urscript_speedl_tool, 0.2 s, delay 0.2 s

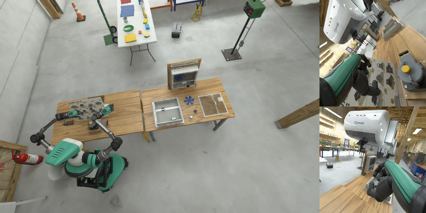R -599 1335 686, 24 73 64, 79 -53 30, 8, tips 18 31 106, 18 64 108, 6 44 74, -9 41 66, -21 39 60. L -1029 1500 666, 24 93 29, -86 34 -39, 29, tips 16 -17 107, 16 -78 108, 6 -43 74, -10 -40 66, -22 -39 60. Base. Camera 1757, -6 89 45, 100 7 0

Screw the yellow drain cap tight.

speedl(in_tool([0.000, 0.000, 0.000, 0.00, 0.00, 0.00]), a=5) # right
rq_move(233) # right
set_thumb([0.000, 0.000, 0.000]) # right
set_index([0.000, 0.000, 0.000]) # right
set_middle([0.000, 0.000, 0.000]) # right
set_ring([0.000, 0.000, 0.000]) # right
set_little([0.000, 0.000, 0.000]) # right
speedl(in_tool([-0.075, 0.004, -0.008, 0.15, -0.17, -1.45]), a=5) # left
rq_move(178) # left
set_thumb([0.000, 0.000, 0.000]) # left
set_index([0.000, 0.000, 0.000]) # left
set_middle([0.000, 0.000, 0.000]) # left
set_ring([0.000, 0.000, 0.000]) # left
set_little([0.000, 0.000, 0.000]) # left
set_base([0.000, 0.000, 0.00])
